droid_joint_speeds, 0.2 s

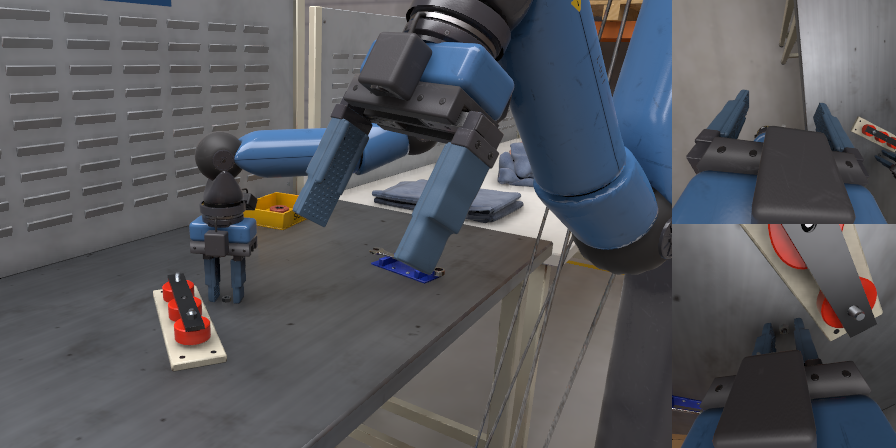R joints -12 26 63 0 -90 -65, 578 -113 14, -1 0 -100, 97 -23 -1, 30. L joints 28 8 137 0 -115 5, 444 407 283, 45 24 -86, 53 -85 4, 94. Torso joints 785. Base. Camera 503 766 391, -11 -95 -28, -99 11 2

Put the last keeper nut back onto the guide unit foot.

[-0.01, -0.04, 0.06, -0.02, 0.02, 0.05, 1.00, 0.00, 0.00, 0.00, 0.00, 0.00, 0.00, 0.00, 0.000, 0.000, 0.000, 0.00]
